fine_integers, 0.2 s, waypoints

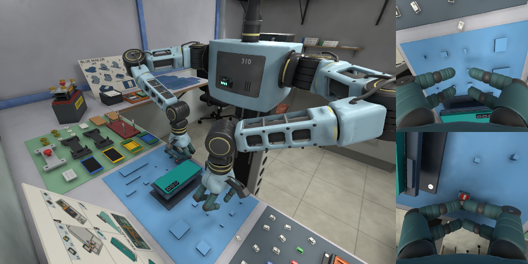R 325 -107 8, 1 0 -100, 33 -94 0, 2, tips 18 -9 109, 19 9 109, -19 7 108, -19 -7 108. L 435 167 66, -1 0 -100, 99 -17 -1, 19, tips 19 18 110, 19 -18 109, -19 -18 109, -19 18 109. Base. Camera 725 354 506, -64 -57 -52, -67 74 0
32504,-10725,751,-30951,-5232,-105,211,1841,-915,10903,1857,916,10896,-1857,706,10828,-1857,-669,10828,43502,16678,6644,-23992,-20179,117,1891,1856,1750,10954,1857,-1761,10938,-1857,-1757,10936,-1857,1762,10942,0,0,0

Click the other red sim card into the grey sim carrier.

32577,-10802,402,-30951,-5229,-84,0,1841,-418,10602,1757,259,10485,-1857,201,10527,-1857,-164,10527,43510,16686,6631,-23992,-20180,124,1901,1856,1756,10949,1857,-1770,10928,-1857,-1765,10926,-1857,1755,10925,4,-16,-4
